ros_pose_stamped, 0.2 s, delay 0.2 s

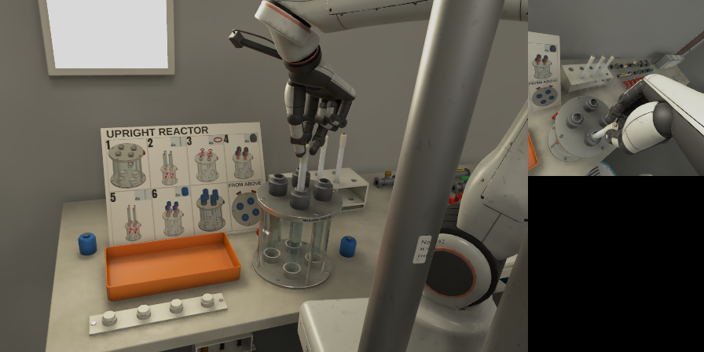R 394 150 334, 0 0 -100, 70 -71 0, 8, tips 21 51 176, 34 80 178, 9 80 178, -15 61 79, -31 59 72. Base. Camera -405 374 642, 89 -16 -42, -15 -99 7
pose: {position: {x: 0.3940, y: 0.1498, z: 0.3336}, orientation: {x: 0.925, y: 0.381, z: -0.001, w: 0.000}}
gripper: {position: 0.0076}
thumb: {thumb_x: 0.0209, thumb_y: 0.0511, thumb_z: 0.1764}
index: {index_x: 0.0337, index_y: 0.0798, index_z: 0.1782}
middle: {middle_x: 0.0089, middle_y: 0.0800, middle_z: 0.1779}
ring: {ring_x: -0.0147, ring_y: 0.0613, ring_z: 0.0794}
little: {little_x: -0.0314, little_y: 0.0591, little_z: 0.0723}
base: {forward: 0.0000, left: 0.0000, turn_left: 0.000}

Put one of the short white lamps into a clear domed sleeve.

pose: {position: {x: 0.3939, y: 0.1497, z: 0.2689}, orientation: {x: 0.925, y: 0.381, z: 0.001, w: -0.001}}
gripper: {position: 0.0000}
thumb: {thumb_x: 0.0212, thumb_y: 0.0629, thumb_z: 0.1727}
index: {index_x: 0.0326, index_y: 0.0752, index_z: 0.1768}
middle: {middle_x: 0.0085, middle_y: 0.0742, middle_z: 0.1750}
ring: {ring_x: -0.0150, ring_y: 0.0617, ring_z: 0.0790}
little: {little_x: -0.0303, little_y: 0.0591, little_z: 0.0728}
